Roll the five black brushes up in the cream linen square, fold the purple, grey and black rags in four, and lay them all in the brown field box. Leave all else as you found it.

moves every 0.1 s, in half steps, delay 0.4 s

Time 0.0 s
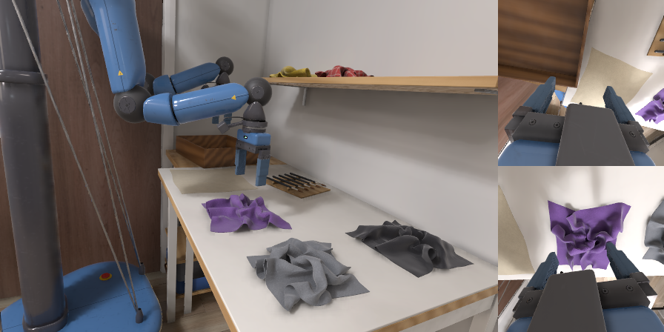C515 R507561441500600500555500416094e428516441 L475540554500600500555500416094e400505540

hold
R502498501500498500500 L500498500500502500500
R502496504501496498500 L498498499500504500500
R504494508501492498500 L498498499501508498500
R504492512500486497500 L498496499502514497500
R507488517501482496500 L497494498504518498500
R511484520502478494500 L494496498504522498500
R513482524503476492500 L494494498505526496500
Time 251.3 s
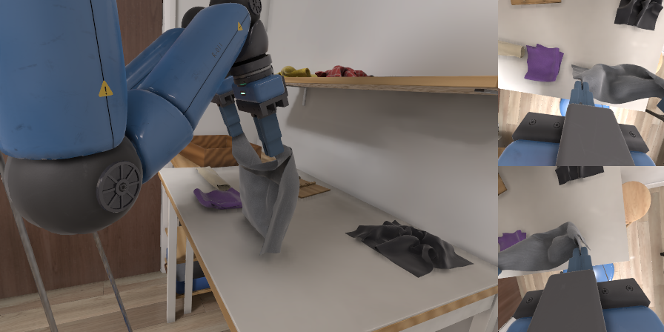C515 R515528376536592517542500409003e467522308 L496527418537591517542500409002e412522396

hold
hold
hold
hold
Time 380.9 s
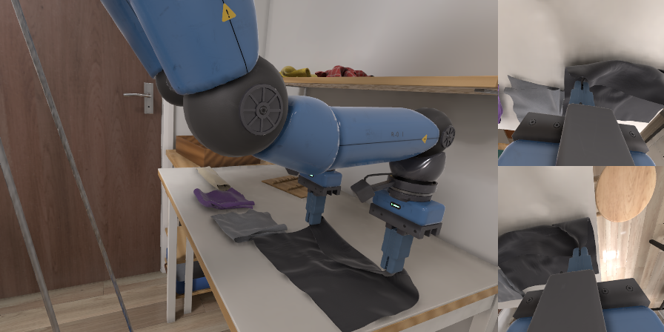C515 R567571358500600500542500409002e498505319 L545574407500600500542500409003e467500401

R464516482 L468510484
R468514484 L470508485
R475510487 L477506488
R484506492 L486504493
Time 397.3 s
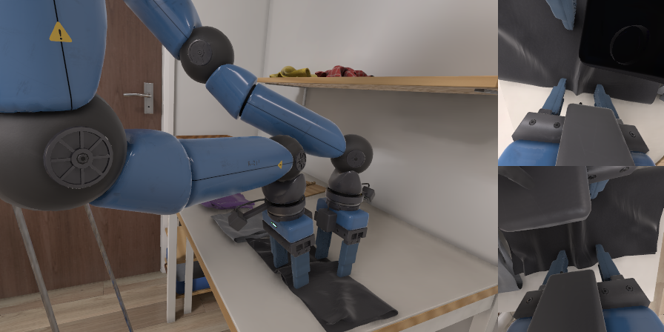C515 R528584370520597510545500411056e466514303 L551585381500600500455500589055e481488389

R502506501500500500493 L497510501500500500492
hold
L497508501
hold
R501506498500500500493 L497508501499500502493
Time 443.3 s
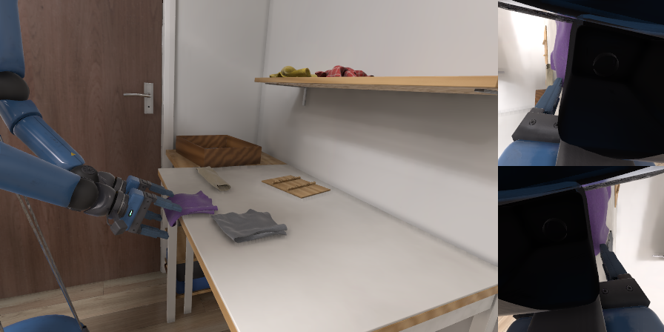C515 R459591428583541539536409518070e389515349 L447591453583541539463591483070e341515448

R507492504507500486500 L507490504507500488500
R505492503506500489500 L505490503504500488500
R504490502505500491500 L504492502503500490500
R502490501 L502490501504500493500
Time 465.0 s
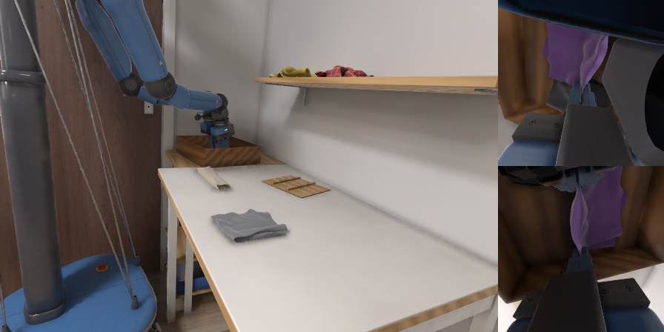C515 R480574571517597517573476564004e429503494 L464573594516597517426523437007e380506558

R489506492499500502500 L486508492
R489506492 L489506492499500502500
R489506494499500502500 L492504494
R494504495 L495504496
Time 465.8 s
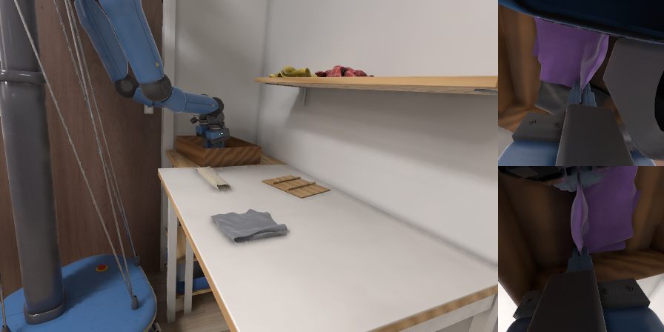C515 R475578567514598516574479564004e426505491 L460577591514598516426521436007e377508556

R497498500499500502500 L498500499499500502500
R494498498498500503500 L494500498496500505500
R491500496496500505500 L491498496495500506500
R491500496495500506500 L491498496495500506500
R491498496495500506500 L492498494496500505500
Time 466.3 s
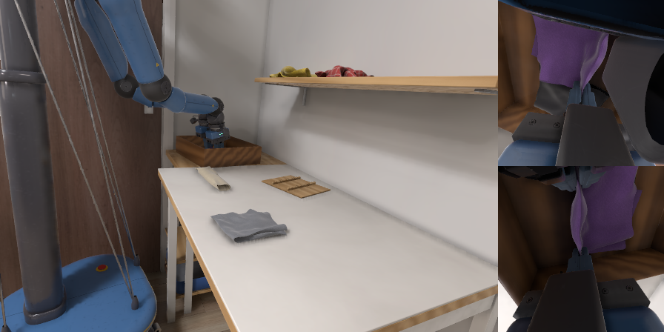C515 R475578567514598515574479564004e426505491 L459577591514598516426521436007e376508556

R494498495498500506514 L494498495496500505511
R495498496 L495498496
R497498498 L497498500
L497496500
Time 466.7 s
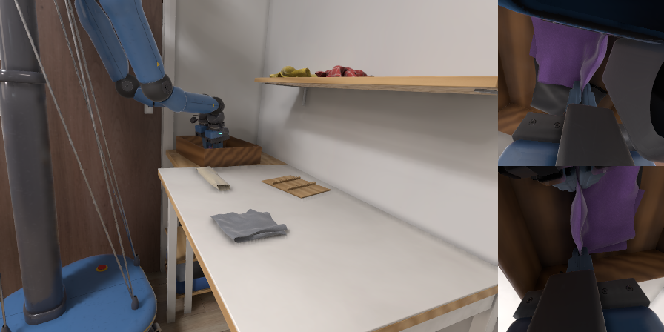C515 R473578566511599513575484564004e426504492 L458577590510599513425516436007e377508556

R497496500
L497496500
R498496499500500500512 L497496500500498500512
R498494499 L498494499
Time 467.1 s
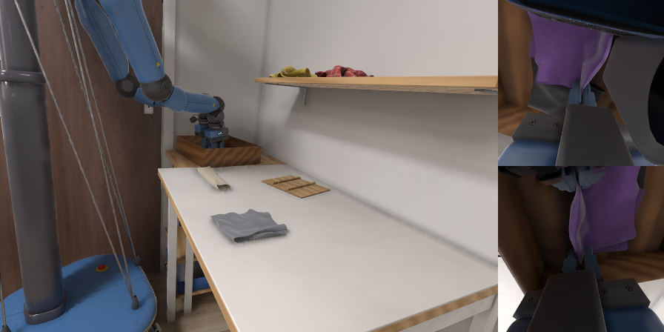C515 R472578566509599512575486564018e427504491 L457576590508599512425514436013e377507556

R498492499 L498494499501500498500
R498492499 L497494498
R497494498500500497500 L497494498
R496492499 L497492498501500498500
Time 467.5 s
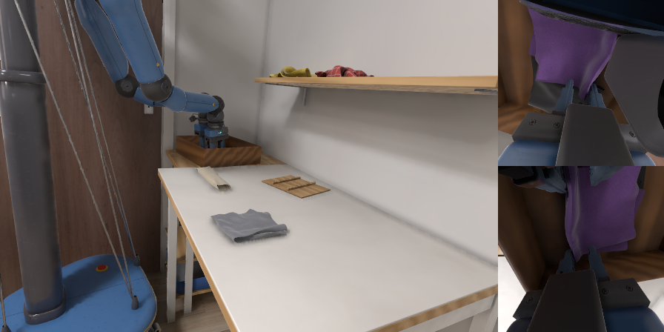C515 R472577566508599512575486564030e426505491 L456576590508599512425514435030e377508556

R496492499501500498500 L496492499
R492492497 L492492497
R490490493501500498500 L492490494501500498500
R489490492 L489490492
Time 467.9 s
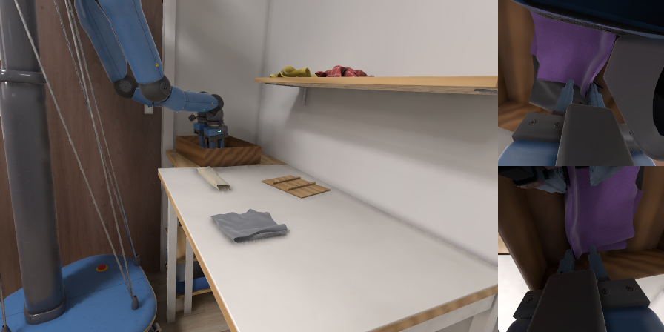C515 R471575565510599512575485564030e426505490 L456574589509599512425515435030e376508556

R486490492501500498500 L487490490
R486488492 L487488490501500498500
R487486490501500498510 L486486492501500498510
R490482493 L488482493501500498500
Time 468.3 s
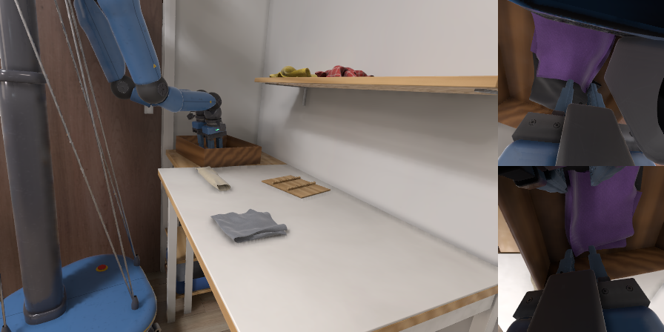C515 R470573565511599513575484564030e424506489 L454572588510599513425516435030e373509555

R490478493501500498500 L490476493501500498500
R491470496502500497500 L492470494502500497500
R492466497502500497500 L494466495
R494464495 L494466495501500498500
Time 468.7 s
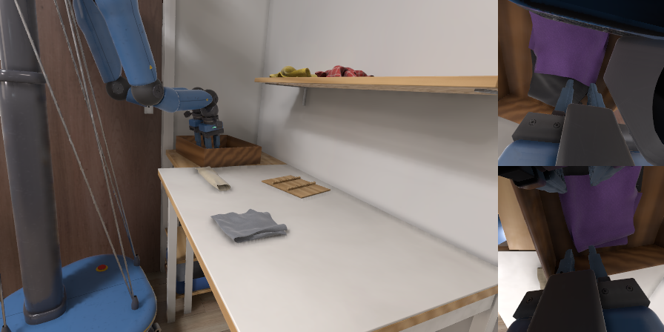C515 R467571563512598514575482564030e421508485 L451569587511598514426518436030e369511553

R494466495501500498510 L494466495501500498510
R494468495 L492466497
R494468495 L492468497
R492466494 L494468495
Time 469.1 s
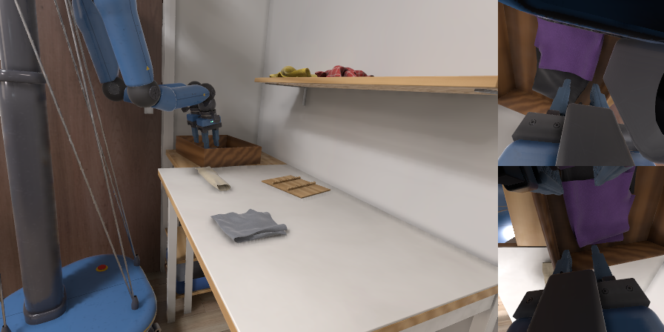C515 R465564562514598515574480564040e419509483 L450563585513598515426520436040e366512552

R492468494 L494468495
R494470495 L494470495
R495474496 L494472495
R497480498 L495480496
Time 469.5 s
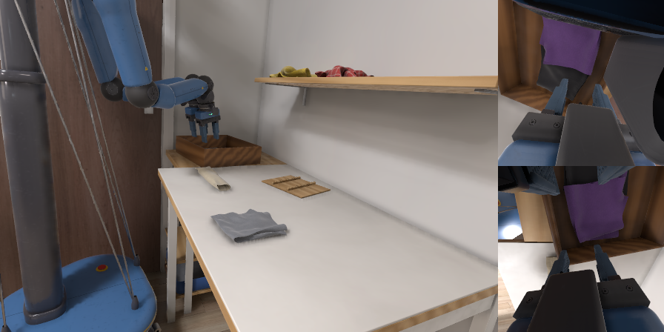C515 R464557561514598516574479564050e418510481 L448556584514598515426521436050e365512551

R497488498 L497488498
R497494500
L500498500
hold
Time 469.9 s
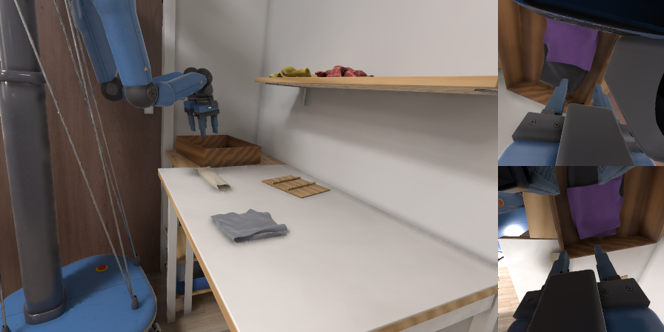C515 R462550560514598516574479564050e418510481 L447549583514598515426521436050e365512551

hold
B500499500
B498496499
B496492499
B493487498
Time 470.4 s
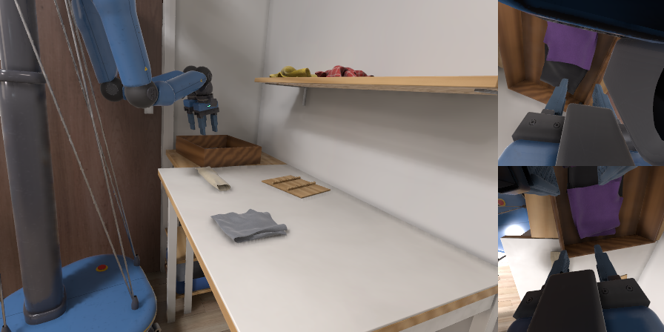C515 R462549560514598516574479564050e418510481 L447548583514598515426521436050e365512551

B491482497
B489477496
B487474495
B485471495
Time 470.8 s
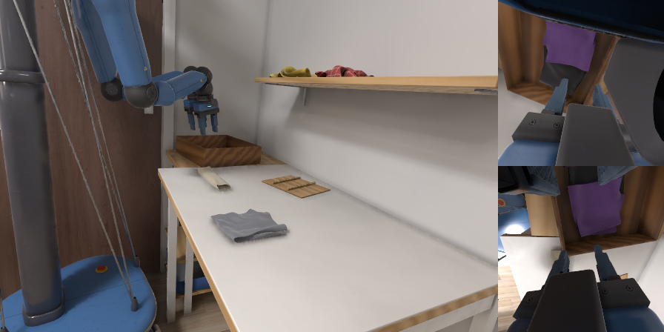C515 R462549557514598515574479564050e418510479 L447548581514598515426520436050e365512549

B484467494
B482464494
B481461493
B479458492
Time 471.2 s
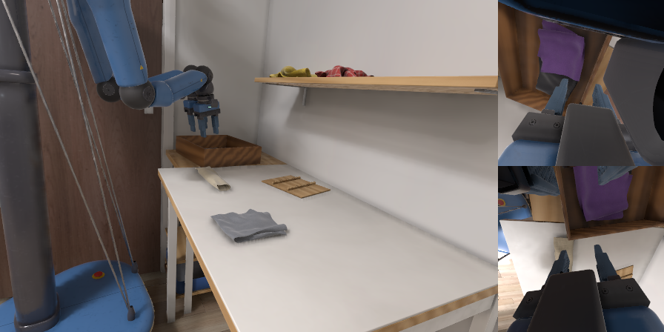C515 R465549544514598515575479562050e420510468 L450548568514598515425520437050e367512539

B478456492
B477454492
B476452492
B476451491
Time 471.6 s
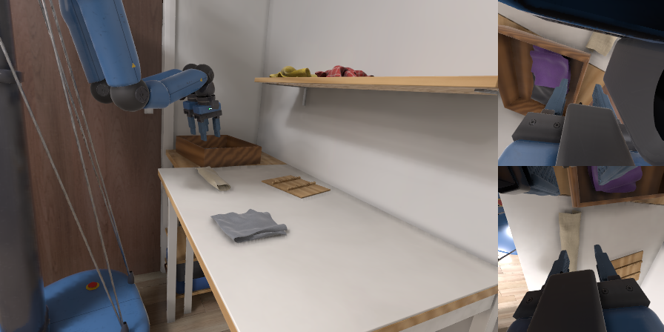C515 R469549524515598515576479561050e422510450 L454548548514598515424520439050e371512521

B475450491
B475450491
B475450491
B475451491
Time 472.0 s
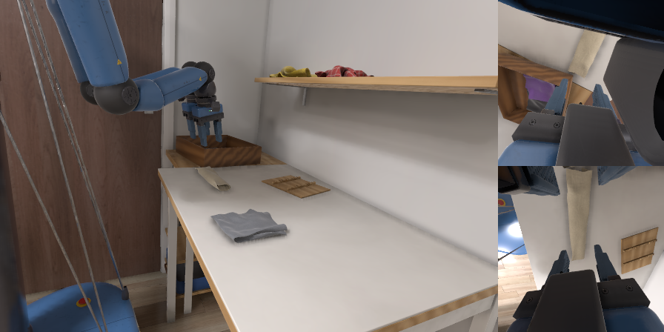C515 R472549498515598515578479559050e424510425 L459548522515598515422520441050e375512498

B476451491
B476452491
B477454492
B478456492
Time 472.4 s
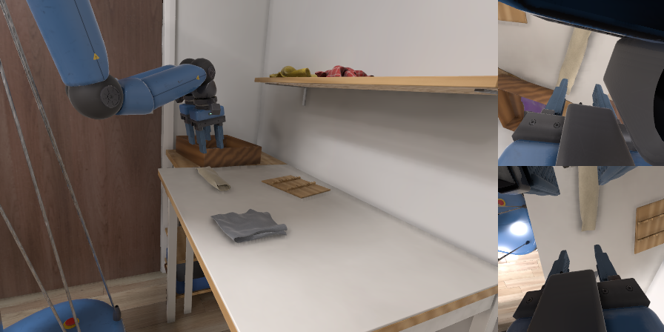C515 R476549470516598514580479557050e425510399 L463548495515598514421521443050e378512473

B479458493
B480461493
B482464494
B484467494
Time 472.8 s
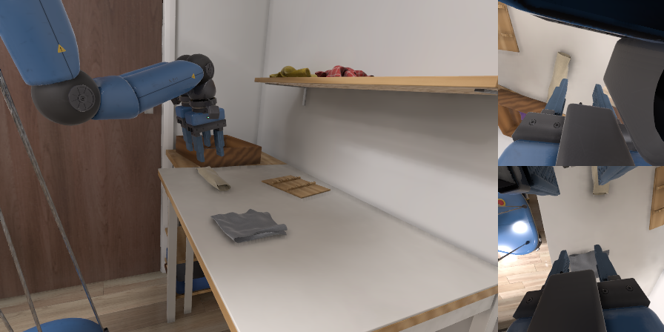C515 R479549444516598514581479555050e426510374 L466548469515598514419521445050e381512449

B486471495
B487474495
B489478496
B491482497
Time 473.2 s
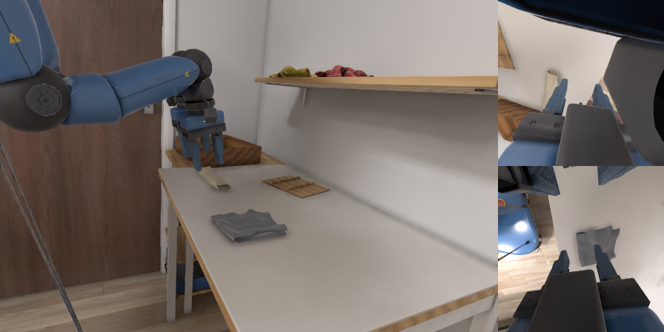C515 R480549425516598514582479553050e426510353 L468548450516598514418521446050e383512429

B494487497
B496491498
hold
hold
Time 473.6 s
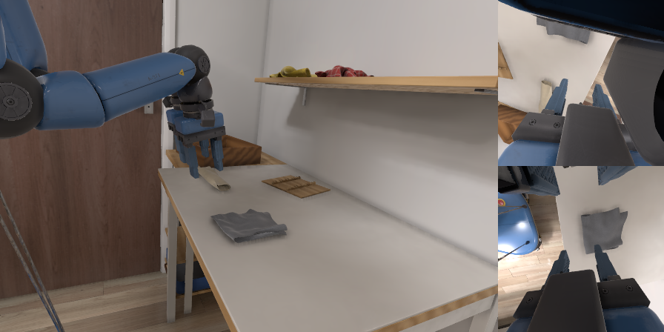C515 R481549409516598514583479552050e426510339 L469548434516598513417521448050e384512416

R501502503500500500512 L501502503500500500512
R505506498499502502500 L504506497499502502500
R512512490496504503500 L509512491496504503500
R520520483495506504500 L519520485495506504500
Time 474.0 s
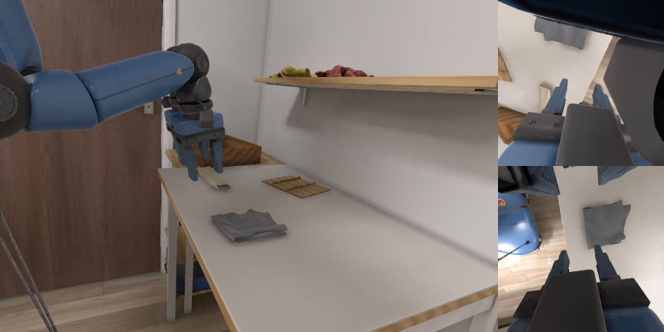C515 R481549404516598514583479551050e426510334 L470548430516598513417521448050e384512411

R526530480495508506500 L526530480495508506500
R533536481494508508500 L529538479495508506500
R534538482494508508500 L528540481494510508500
R529538484494508508500 L527540483492510507500
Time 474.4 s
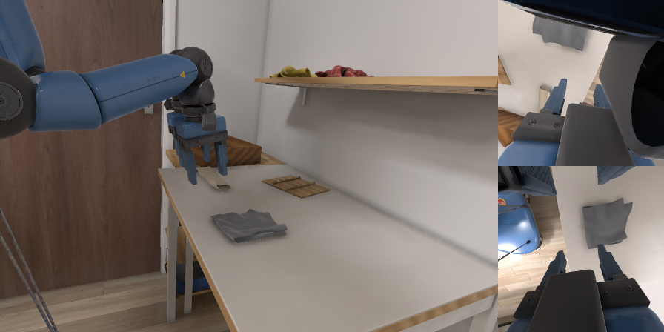C515 R483551404515598511584481550062e427510335 L471550430515598511416518449060e385512412

R525538486495508506508 L524538485493508505508
R520536488495504506500 L520536488495504504500
R516534490496502507500 L516536490497500505500
R514534494497500505500 L513536493496500507500
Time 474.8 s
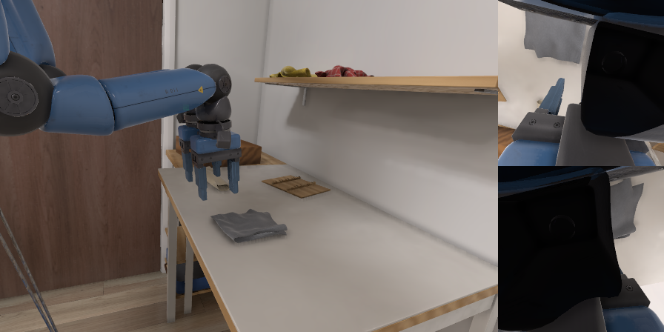C515 R490560399510599506588489546062e431508336 L477559425509599506411511455062e392510412

R516534495497500505500 L513536493496500507500
R513534496497500505500 L512538495497500505500
R511534497497500505500 L511536497498500504500
R508530497 L508530497499500502500
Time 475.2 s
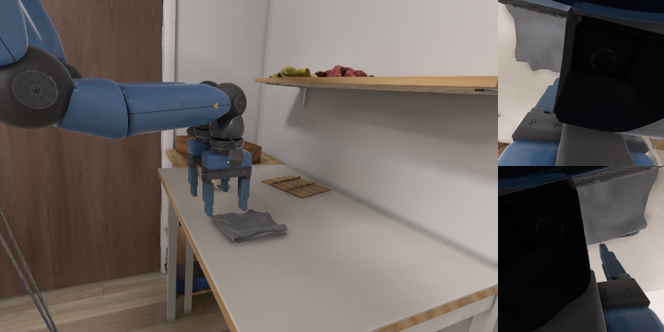C515 R494568397504600502590495543070e435506338 L482567423505600502410505457070e399507412

R505526498499500502500 L504526497499500502500
R501524498 L503524499
R498522499 L500522500
R500520500 L498520499
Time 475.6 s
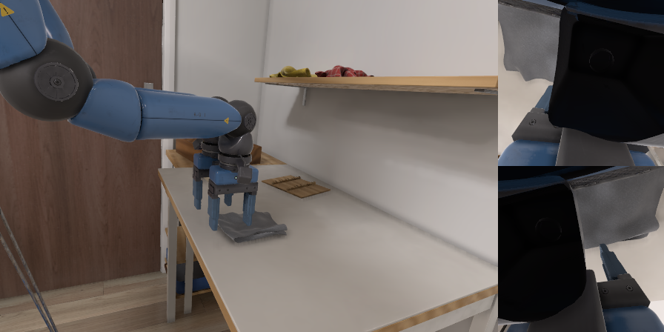C515 R497576396500600500590500543070e440504341 L484575422501600500410501457070e405504413

R500516500 L500518500
R500512500 L500514500
R500510500 L500508500
hold
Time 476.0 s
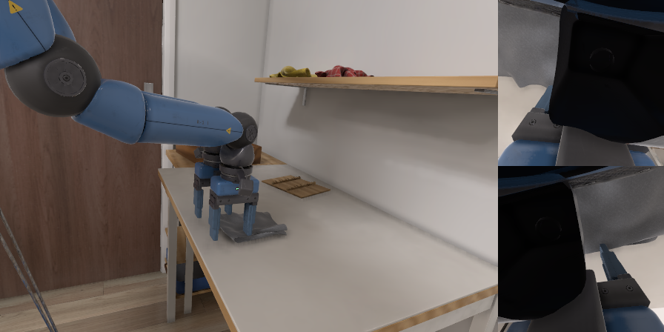C515 R498581396500600500590500543070e442502343 L485581422500600500410500457070e407503413

hold
hold
hold
hold
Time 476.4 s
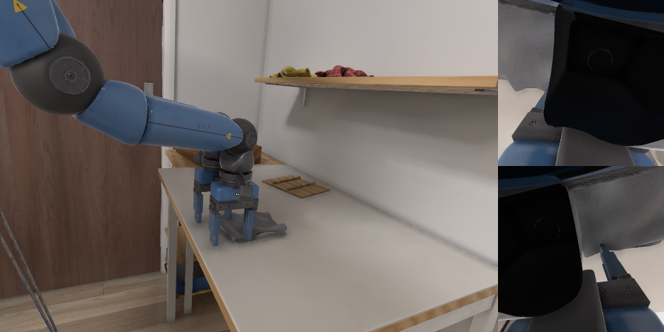C515 R498584396500600500590500543070e443502343 L485584422500600500410500457070e408502413

R499500497 L499500497
L500500496
hold
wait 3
R500502500 L500504500
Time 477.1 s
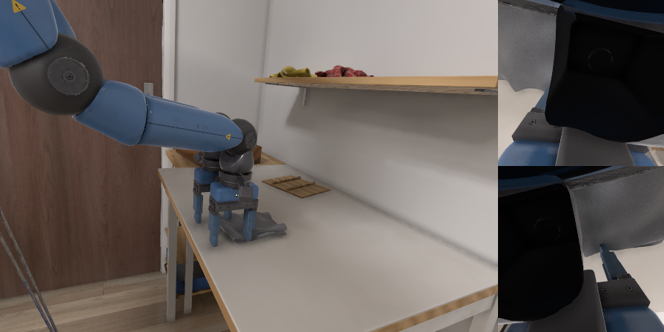C515 R498584396500600500590500543070e442502343 L485584421500600500410500457070e408502413

R500504500 L500506500
L500504500
R500502500 L500506500
R500504500
R498506499 L496506500
R496506498 L494506499
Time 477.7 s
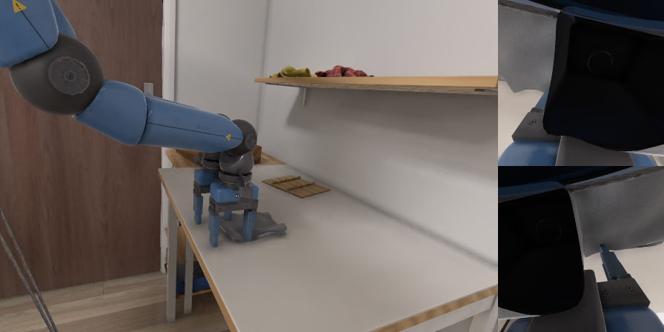C515 R498584396500600500590500543070e443502343 L485584421500600500410500457070e409502413

R491506495 L490506497
R484504492 L485506494
R479504489 L478506491
R475504487 L474506489
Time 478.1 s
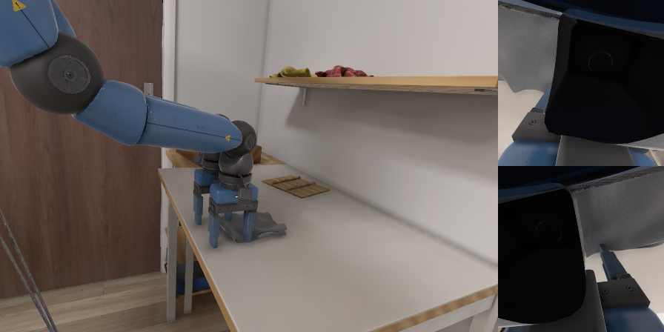C515 R498585396500600500590500543070e443502343 L485585421501600500410501457070e409502413

R472504485 L471506487
R470504484 L469506486
R468504483 L467506485
R466504482 L467506485
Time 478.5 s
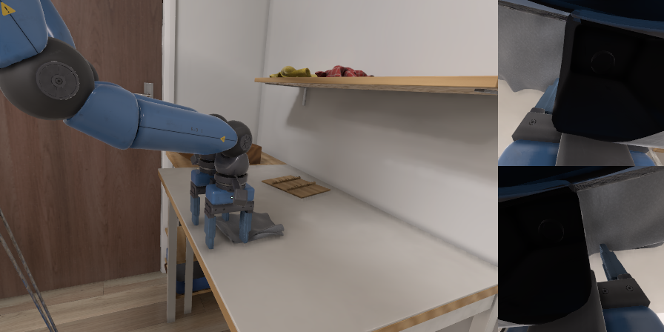C515 R496585395501600500590499543070e440504341 L483585420501600500410501457070e405504412

R465506481 L465506484
R465506481 L465506484
R465504481 L464506486
R465504481 L464506486
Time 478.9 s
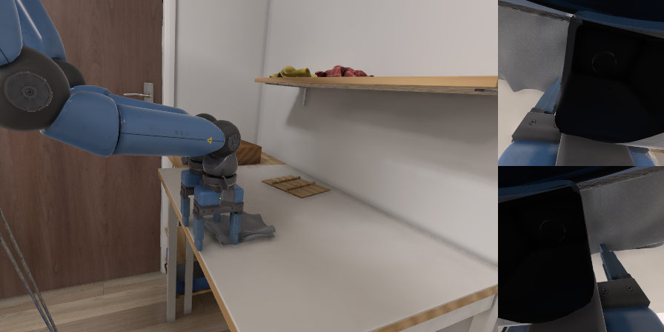C515 R489585392501600500590499543070e434507337 L477585417502600500410502457070e399507411

R467504485 L469506486
R471504487 L471506487
R475504487 L474506489
R478504486 L478506491
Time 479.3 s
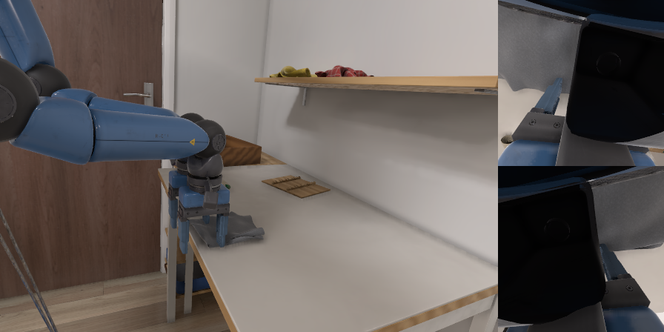C515 R482585388501600500590499543070e428510331 L470585414502600500410502457070e391510410

R482504491 L481506492
R488504493 L485506494
R491504495 L490506497
hold
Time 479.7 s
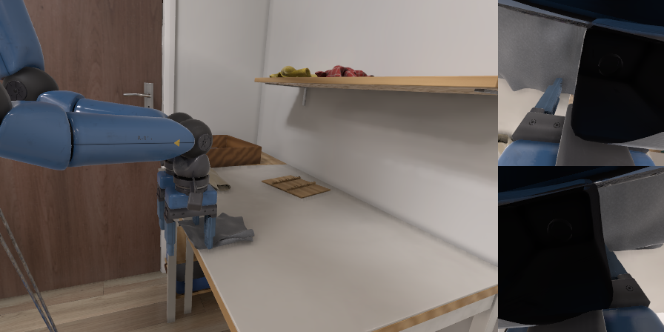C515 R476585386501600500590499543070e423512327 L465585411502600500410502457070e385512409

hold
hold
R498506499501500498497 L496508500500500500497
R498508499503500495500 L496508500503500495497
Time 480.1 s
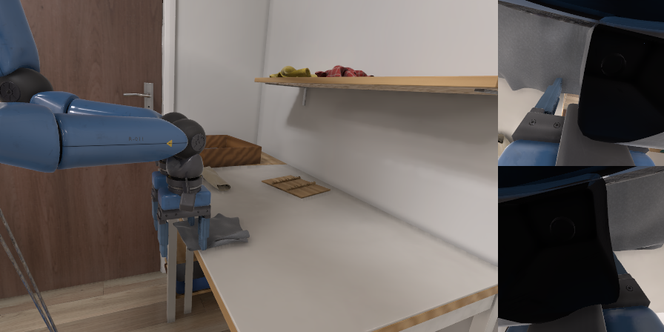C515 R474585384501600500590499543070e421513325 L463585410502600500410502457070e383512409

R497510496506500489500 L494510499506500489497
R497512496508500481500 L496512500508500484500
R497514496509500478500 L496514500510500481500
R499514497510500476500 L497516501511500479500
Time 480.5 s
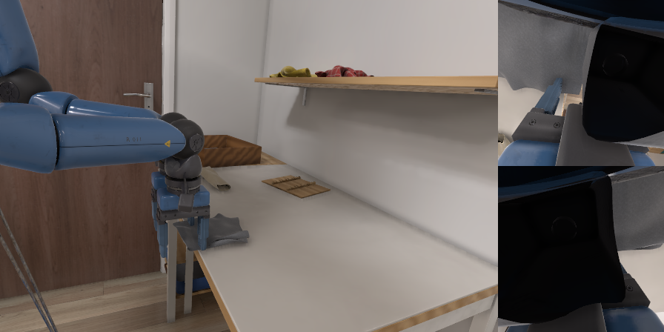C515 R474585384502600501590497543070e421513325 L463585410503600501410503457070e383512409

R500512500510498476500 L497514501512500477500
R500512500510498476492 L499514502510500476493
R502512501512500477500 L502514501509500478500
R504512500512500477500 L501514503511500479500
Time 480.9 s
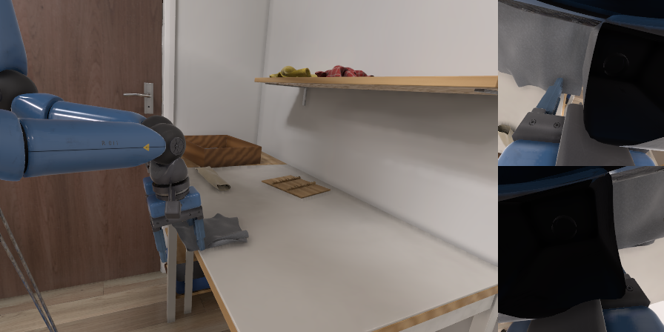C515 R474586384517598509589481542067e415514319 L462586410517598508412519458067e375514408

R506512501510500476500 L501516503512500477500
R508510502511502474500 L503516504512498477500
R508510502511502474500 L503514504512498477500
R508510502511500474500 L504514505511500474500
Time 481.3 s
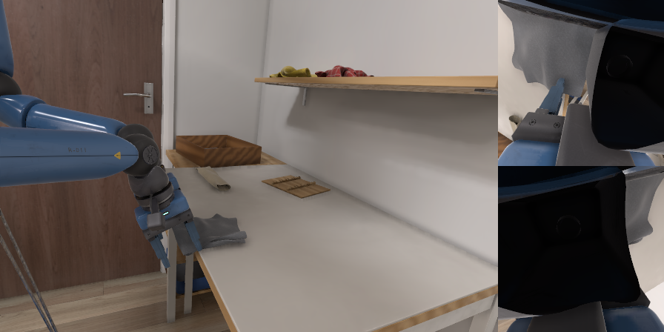C515 R474588385535592518583461540060e409515312 L463588410535592517417539460061e366515408

R508508502512500473500 L504512505511500474500
R510508503514500473492 L504512505512500477491
R510506503513500475500 L504510505512500477500
R507506504510500476500 L504508505512500477500
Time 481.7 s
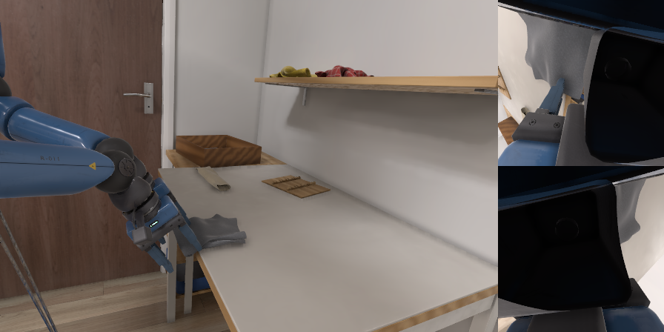C515 R475590385552582525573442535059e406514306 L464589411552581526427558464061e360515409

R507506504511500474500 L504508505512500477500
R508504502511500474500 L506508505511500474500
R509504505512500477500 L504510505510500476500
R509504505512502477493 L503510504511500479492
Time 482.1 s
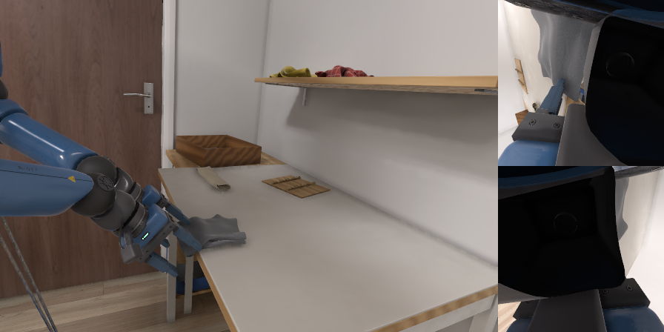C515 R476591385567567532560425529059e405514303 L465590412567567533440574471061e357514410

R509502505512502477500 L504508505511500479500
R509502505509500478500 L504510505508500480500
R510500503510500476500 L511504506509500478500
R509500505512500477500 L511502506511500479500
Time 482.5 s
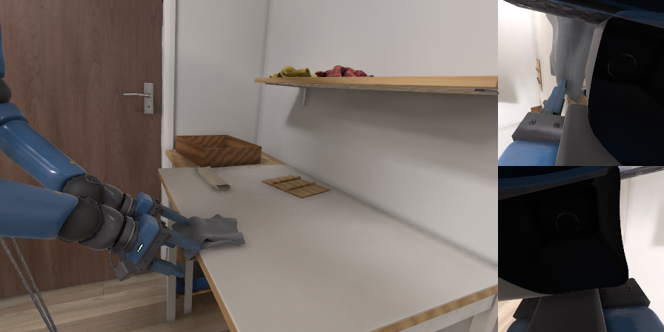C515 R477591386578549538544413522046e406514304 L466590412578549538456587479048e358515410

R507500504511500479500 L511502506511500479500
R507498504510500481500 L512500504508500480500
R507498504508500484500 L510500503506500485500
R505500503506500489500 L510500503504500488500
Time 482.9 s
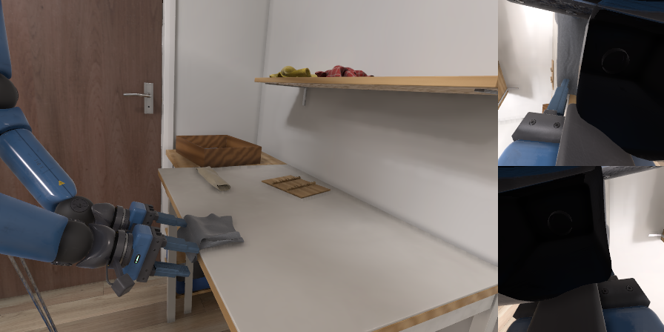C515 R479591386586531541528405514044e409515310 L467591413585531541472595487045e364515408

R504500502
L508498502
hold
hold
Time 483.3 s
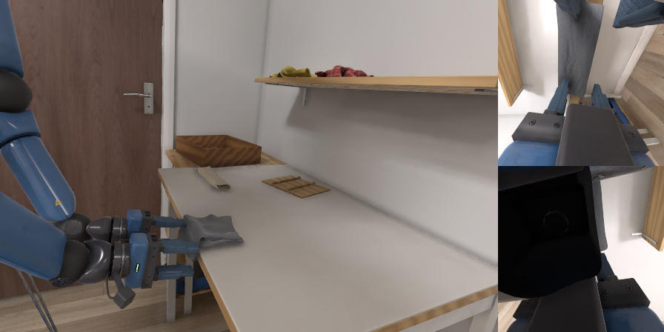C515 R480591387589516543514401507044e412514320 L467591413589517543485599493045e374514404

hold
hold
R502498501 L506498501
R502496501 L506496501
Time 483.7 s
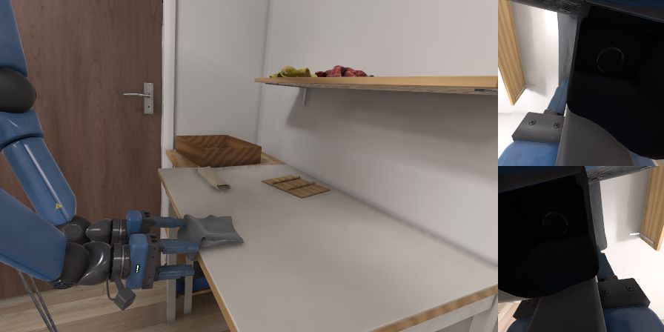C515 R480591387589515543513401507044e413514323 L468591413589515543487599493045e377513403

R502494501 L504494500
R501492498 L500492500
R498492499 L498492499
R498494499 L498494499
hold
